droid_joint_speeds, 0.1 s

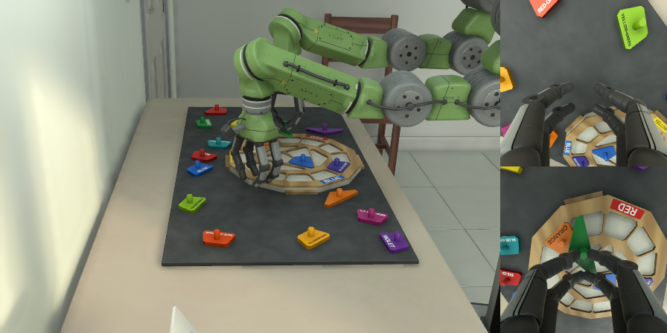R joints -20 14 68 26 126 139 -35, 566 -27 90, 0 -1 -100, -100 -2 0, 7, tips 18 -11 146, 18 12 146, -18 6 144, -18 -5 143. L joints 9 17 59 34 124 143 -106, 594 277 82, -1 -1 -100, 76 -65 0, 27, tips 18 21 147, 18 -21 147, -18 -21 146, -18 21 147. Torso joints 641. Base. Camera 430 1423 632, 14 -90 -42, -99 -16 2

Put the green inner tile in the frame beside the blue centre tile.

[-0.34, 0.08, -0.04, -0.07, 0.16, -0.21, -0.67, 1.00, 0.000, 0.000, 0.000, 0.000, 0.012, 0.004, 0.000, 0.000, 0.000, 0.000, -0.010, 0.011, 0.35, 0.74, -0.74, -0.14, 0.28, -0.33, 0.46, 0.79, 0.000, 0.000, 0.000, 0.000, 0.000, 0.000, 0.000, 0.000, 0.000, 0.000, 0.000, 0.000, -0.001, 0.000, 0.000, 0.00]
